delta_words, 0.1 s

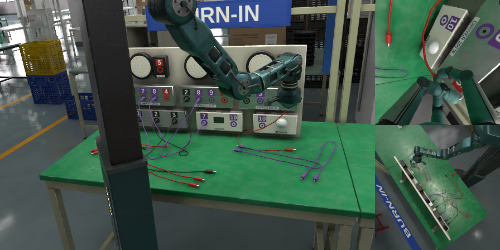R 388 496 1311, 20 71 67, 20 -70 68, 14, tips 0 30 106, 7 4 147, -7 4 147. Base. Camera 676, -3 39 92, 100 7 0

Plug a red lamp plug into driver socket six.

R right 4 up 1 away 14 tipaway 0 open 8t500500500i480489483m519489484 B500500500
